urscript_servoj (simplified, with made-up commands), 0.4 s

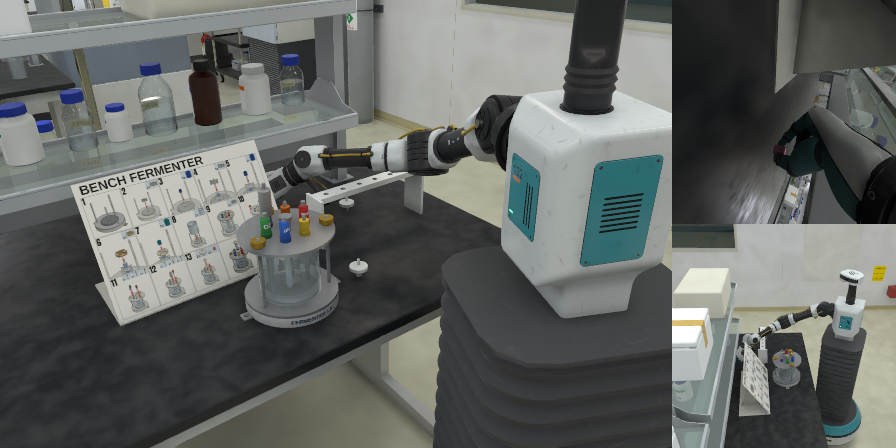R joints 10 62 62 84 -28 -99, 468 -743 41, 45 -69 -57, 79 60 -11, 2, tips 15 35 124, 16 59 126, 6 44 67, -10 40 59, -21 40 54. Torso joints 359. Base. Camera 451 695 710, -12 -88 -46, -99 16 -4
servoj([0.1665, 1.0781, 1.0774, 1.4594, -0.4865, -1.7306])
rq_move(251)
set_thumb([0.015, 0.035, 0.124])
set_index([0.016, 0.059, 0.126])
set_middle([0.006, 0.044, 0.067])
set_ring([-0.010, 0.040, 0.059])
set_little([-0.021, 0.040, 0.054])
set_torso([0.359])
set_base([0.000, 0.000, 0.0000])

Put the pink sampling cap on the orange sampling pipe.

servoj([0.0085, 1.1549, 1.2199, 1.2589, -0.5251, -1.6812])
rq_move(255)
set_thumb([0.016, 0.050, 0.119])
set_index([0.018, 0.044, 0.121])
set_middle([0.006, 0.044, 0.063])
set_ring([-0.010, 0.041, 0.057])
set_little([-0.021, 0.041, 0.051])
